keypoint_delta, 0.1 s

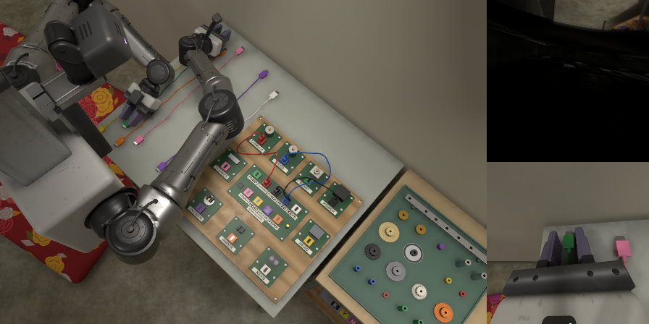R -56 1162 890, 55 42 72, 80 0 -61, 27. L -340 1162 569, -60 42 -68, 75 -1 -66, 25. Base. Camera 1185, 1 94 35, 100 -1 0

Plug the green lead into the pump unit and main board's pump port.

R500500500521500483479499516 L500500500482500516519500484 B500500500
